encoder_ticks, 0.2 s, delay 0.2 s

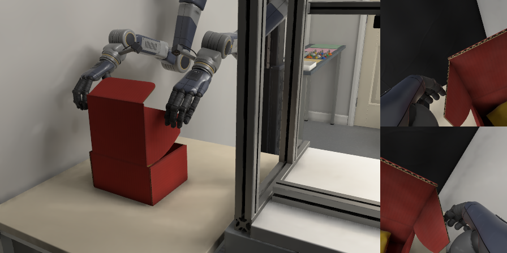R joints 13 30 -8 78 7 -58 9, 650 -244 228, 24 13 -96, 96 -20 21, 74, tips 15 2 124, 21 92 125, 4 92 125, -13 92 121, -27 92 108. L joints -52 49 65 71 -31 -47 -2, 655 42 227, 22 -16 -96, -97 -12 -20, 75, tips 15 -2 124, 21 -91 126, 4 -92 125, -12 -92 122, -27 -90 109. Torso joints 742. Base. Camera 1452 559 549, -81 -49 -34, -51 86 -3
2196,2386,1953,2939,2132,1392,2153,74,15,2,124,21,92,125,4,92,125,-13,92,121,-27,92,108,1455,2606,2784,2861,1691,1514,2026,75,15,-2,124,21,-91,126,4,-92,125,-12,-92,122,-27,-90,109,742,0,0,2048

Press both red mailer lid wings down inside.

2193,2378,1954,2951,2132,1388,2159,74,15,3,124,21,91,125,4,91,125,-13,91,121,-27,93,108,1439,2603,2786,2867,1678,1515,2044,75,15,-1,124,21,-91,126,4,-92,125,-12,-92,122,-28,-94,107,742,0,0,2048
